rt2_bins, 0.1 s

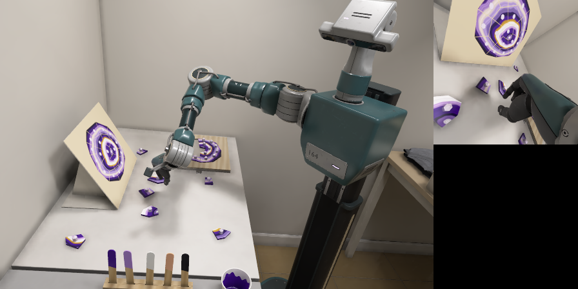R 393 -406 879, -22 -14 -97, 12 -99 12, 8, tips 15 30 124, 15 64 125, 6 43 74, -10 40 66, -21 39 59. Base. Camera 805 391 1512, -55 -69 -47, -81 58 10

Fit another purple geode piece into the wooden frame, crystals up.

0 143 139 127 132 134 149 232 128 128 128 128 128 128 128 128 128 128 128 128 128 128 128 128 128 128
